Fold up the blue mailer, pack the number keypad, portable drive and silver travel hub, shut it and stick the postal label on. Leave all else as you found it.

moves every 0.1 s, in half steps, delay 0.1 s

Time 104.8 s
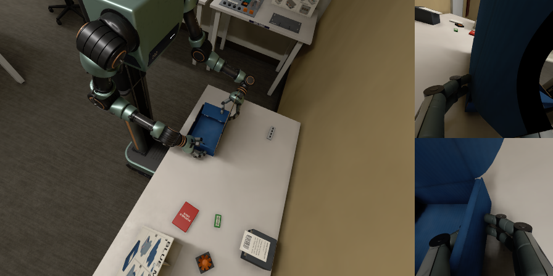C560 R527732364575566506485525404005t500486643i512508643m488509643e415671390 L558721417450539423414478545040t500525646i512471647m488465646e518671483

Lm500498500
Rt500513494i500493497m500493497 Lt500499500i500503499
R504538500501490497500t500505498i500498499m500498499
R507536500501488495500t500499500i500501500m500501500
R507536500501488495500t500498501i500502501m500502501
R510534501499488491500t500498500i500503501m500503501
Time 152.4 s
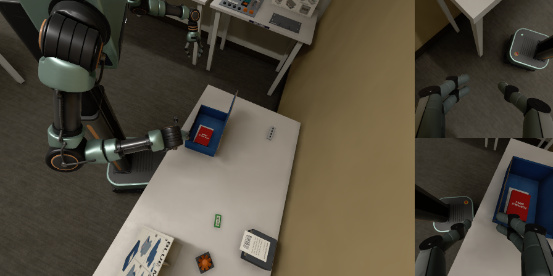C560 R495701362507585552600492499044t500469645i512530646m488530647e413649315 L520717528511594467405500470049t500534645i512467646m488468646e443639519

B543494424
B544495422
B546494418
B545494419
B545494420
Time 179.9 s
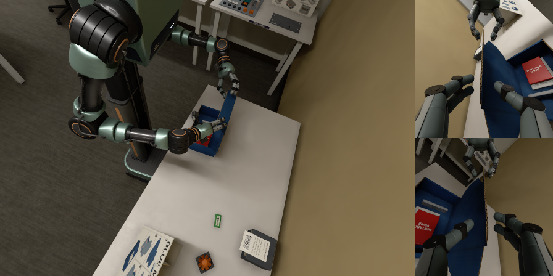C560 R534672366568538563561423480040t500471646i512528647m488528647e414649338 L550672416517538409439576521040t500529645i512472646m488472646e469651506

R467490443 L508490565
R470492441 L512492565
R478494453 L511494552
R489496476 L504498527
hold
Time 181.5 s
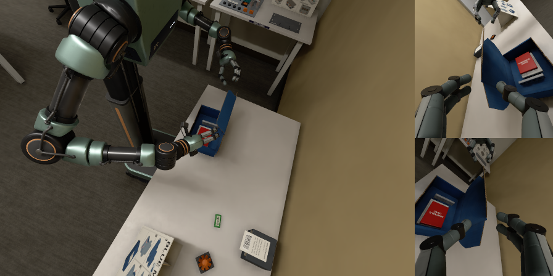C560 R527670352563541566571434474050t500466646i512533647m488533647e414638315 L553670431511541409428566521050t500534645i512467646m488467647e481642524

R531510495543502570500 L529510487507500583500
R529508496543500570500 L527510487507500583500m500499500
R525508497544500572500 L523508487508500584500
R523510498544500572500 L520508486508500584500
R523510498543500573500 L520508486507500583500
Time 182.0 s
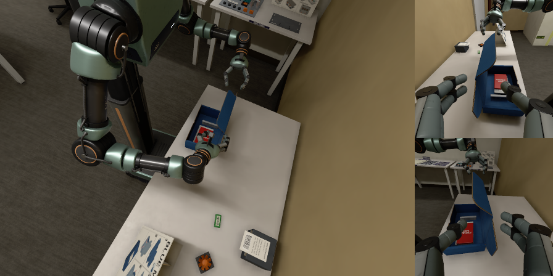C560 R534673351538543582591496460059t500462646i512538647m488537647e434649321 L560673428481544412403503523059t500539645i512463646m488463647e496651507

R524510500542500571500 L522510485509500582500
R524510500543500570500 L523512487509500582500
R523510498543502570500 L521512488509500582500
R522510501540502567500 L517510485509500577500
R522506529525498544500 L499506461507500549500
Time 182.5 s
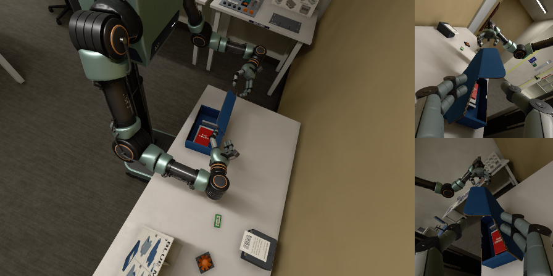C560 R541675351515523596569567473059t500462646i512538647m488537647e460652327 L565676424453523415429433521059t500539645i512463646m488463647e515651488

R524502562504496514500i500499500 L481502436505504515500
R517502576493494494500 L469502428503506492500
R511506572489494485500t500502500i500498500m500498500 L467506438500504480500t500498500i500502500m500502500
R495522546481496465500t500504499i500497499m500497499 L465522468492504459500t500496500m500503500
R478536523475496446500t500503500i500497500m500497500 L469536495486506441500t500498500
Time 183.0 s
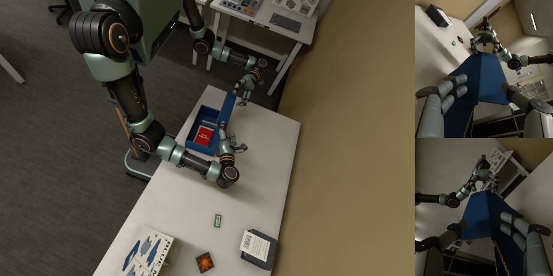C560 R546678367508519598562576480057t500462646i512537647m488537647e467654339 L561678408447520417438424521057t500538645i512463646m488463647e514653475

R479534507478494457500t500504500i500497500m500497500 L478534506492506453500t500496499i500503500m500503499
R490524502484494481500t500510498i500493499m500492499 L491522504501506478500t500490498i500508499m500508499
R502518499487494495500t500519496i500487498m500487498 L500518500507506490500t500482496i500513498m500513498
R505520497488494499500t500523494i500485497m500485497 L504522500509506491500t500478495i500515497m500515497
R505520497489496496500t500523494i500487497m500487497 L504522500507504490500t500477494i500513497m500513497
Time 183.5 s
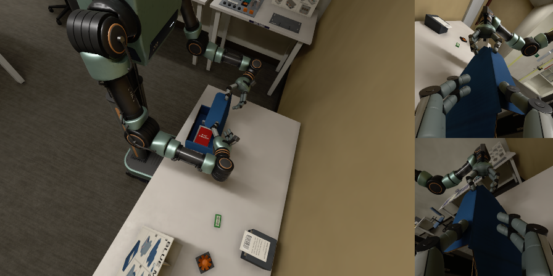C560 R543685369509533594580554473042t500467645i512526645m488526645e465655341 L557684408450532420420446528043t500533645i512473645m488474645e511654475

R503518497489498490500t500518495i500494498m500494498 L503520501504504485500t500481495i500506499m500506498
R501510497489498485500t500510498i500495500m500495499 L503512501500502480500t500484496i500507499m500507499
R496508500491498485500t500502501i500499501m500496500 L499508503498500481500t500494500i500503501m500504501
R494506501491498484500m500495500 L497506503498500481500
R494506501490498483500t500500501i500500501m500495500 L496506502498502481500m500503500
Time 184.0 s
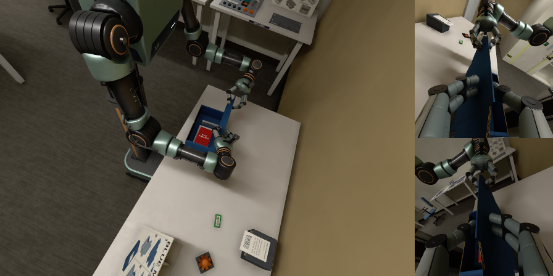C560 R545688368511539591585543471017t500483642i512516644m488519644e464656342 L558688408453540421415456529016t500517642i512484643m488483644e509655475

R496506502491498485500t500505499i500497500m500494499 L498508501498502481500t500495499
R498506501492500484500t500507498i500496499m500494498 L500508500498502481500t500493498i500501500m500503499
R500504500492500484500t500512495i500492497m500490496 L502506499496500482500t500488495i500506498m500507497
R498504501491500486500t500511495i500493497m500490496 L502504499496500482500t500487495i500507498m500508497
R498504501491500486500i500494498m500489496 L501504502497500484500t500489495i500507497m500508497
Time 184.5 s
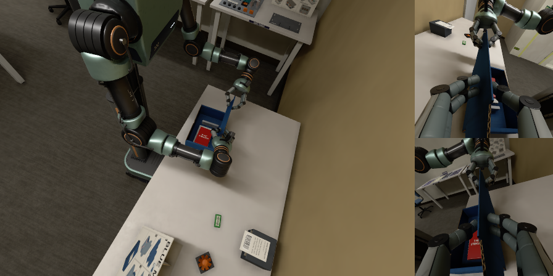C560 R545689368517545587592525469008t500488641i512511643m488515643e459657343 L558689408460545420408475531009t500513642i512487643m488487643e504657476

R497502499493500485500t500511497i500491498m500484495 L501502502497500484500t500487495i500510497m500512496
R497504497493500485500t500510497 L501502502497500484500t500487495m500513496
R497504499491500486500t500511496i500490497 L501504502497500484500
R499506498491500486500t500513495i500488496m500484494 L503506501497500484500t500486494i500509497m500512496
R499506498492500488500i500488495 L503506501500498485500t500485494
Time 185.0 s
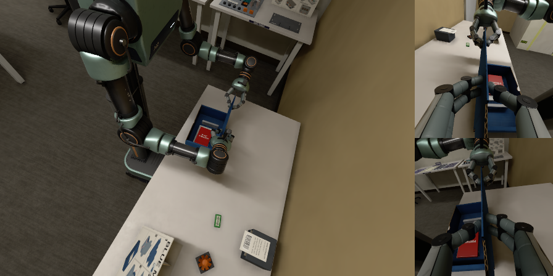C560 R545690368524549584594509468003t500490641i512509643m488511644e456658344 L558690408467548419406491533003t500511642i512491643m488490643e501657477

R500508500495500494500i500487495 L502506499500498491500i500510496m500512495
R498508501t500514494i500485494m500484493 Li500511496
R498506501503500505500 L500506500503500505500
R496506502505500511500t500512495i500486494m500486494 L500506500503500512500
R496506502507500515500t500509496i500489495m500488495 L500506500502500514500t500488495i500509496m500510496
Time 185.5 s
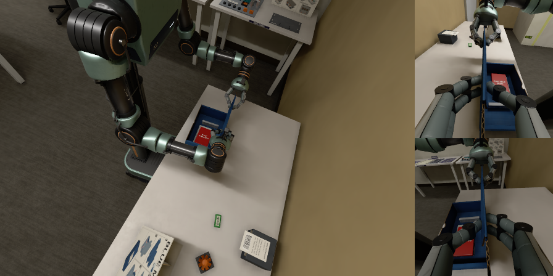C560 R545689368525549583595505468002t500490642i512509644m488510645e455658344 L558690408469550419406495532003t500511642i512491643m488491644e501657478

R496504502508500516500t500507498i500492497m500492497 L498504501503498516500t500491496i500507497m500507497
R495504503508500516500t500503499i500497499m500497499 L498504501505498515500t500496499i500502499m500503499
R495502503507500515500t500500499i500501501m500500499 L498502501505500515500t500500499i500499500m500500499
R495502503507500515500t500499499i500503500m500501499 L498502501503500516500t500501500i500497501m500499500
R496500502507500515500t500501500i500501500m500498500 L497500499503498516500t500499499i500499500m500501499
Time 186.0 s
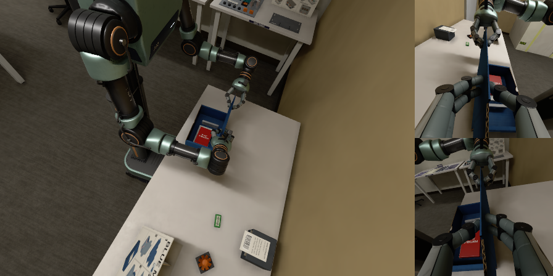C560 R545689368519547586593518469006t500489643i512510644m488513645e458657343 L558690408463547420407481532006t500513643i512491643m488489644e504657477

R495498503507502515500t500499500i500501500m500499500 L496496502503498516500t500500499i500498500m500499500
R495494503508502516500t500497500i500504500m500502500 L495492503503500516500t500501499i500497500m500498500
R493492503509502515500t500489501i500510501m500509500 L495490503503500516500t500509501i500490502m500491501
R493488503509500515500t500491501i500507501m500506500 L495488503501498517500i500492502m500492501
R492488502509500515500t500485502i500511502m500511500 L493488503502498519500t500513502i500488502m500487501
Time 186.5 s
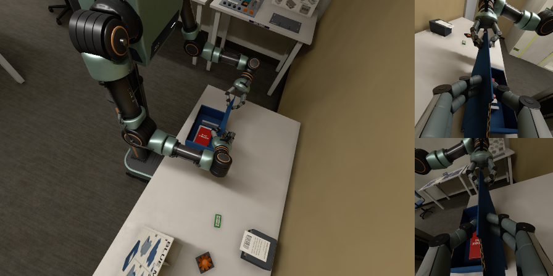C560 R544689368515544589590532469016t500483643i512514644m488518646e460657342 L558689408457544421410468531015t500518643i512487644m488483645e506656476

R494488501509502515500t500488502 L493488503502498519500t500510502m500489502
R494490501509502515500t500486501i500510501m500510500 L495490503502498519500t500513501i500490501m500488501
R493490499509502515500t500495500m500505500 L495490504502498519500t500510501i500492501m500495501
R490488483510502513500i500507500 L500490520500498515500t500510500i500492501m500498500
R483488464511504510500t500503500i500497500m500497500 L510488540495496513500t500501500i500503500m500504500
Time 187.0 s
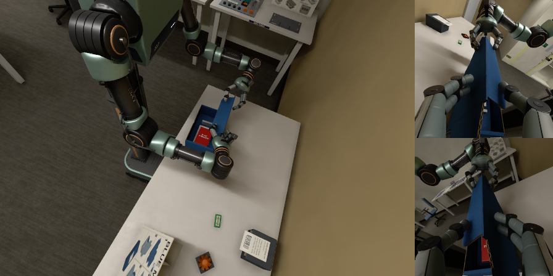C560 R542686368510538592584547472047t500465645i512527646m488532646e462656341 L556686409452538421417452528048t500536646i512473646m488468647e508655476

R477490440513506505500t500500501m500489500 L518490562492494512500t500489500i500505500m500511500
R471492423516508501500t500499500 L525490579489492510500t500488500i500505500
R469494413514510498500i500495500m500502500 L527494587486490509500t500488500i500505500m500506500
R470498415512510492500t500501499i500500501m500501500 L526498585486490502500t500498499i500502500m500502499
R481506430498504472500t500511498i500495499m500495499 L527506567485496476500t500491497i500509498m500508497
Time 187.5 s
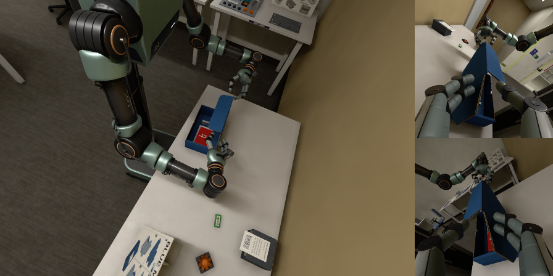C560 R536684349515525595580554473043t500465645i512524646m488526646e456651325 L563684428454525415420446527033t500527646i512476647m488477647e513651492

R494514448481500449500t500520495i500488496m500485496 L528514546485500448500t500497500i500501500m500501500
R504518461468498435500t500501501i500497500m500499501 L529518529485502430500t500491498i500505499m500506499
R506520466464498433500t500501502m500500501 L526520523487504424500t500501501i500499501m500498501
R504512480477498455500t500499501i500501501m500501501 L515512513492502449500t500497500i500503500m500502500
R501502493489498481500t500512497i500493498m500491498 Lt500502502i500498501m500497501
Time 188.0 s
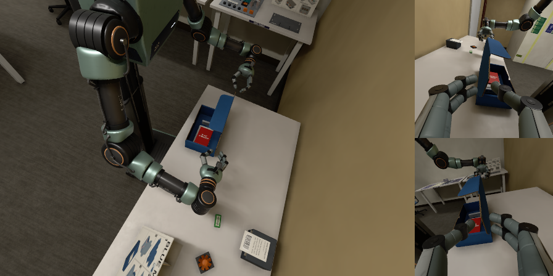C560 R536688337528533590594509468029t500474645i512519646m488521646e451649320 L570688438467532411406491532022t500520644i512481646m488482646e513649498

Rt500501500i500501500m500501500 L500498500500500496500t500501501
R498500501500500500500t500505499i500498499m500496499
R498500501t500497502i500505501m500504501
Ri500504501m500503501
hold
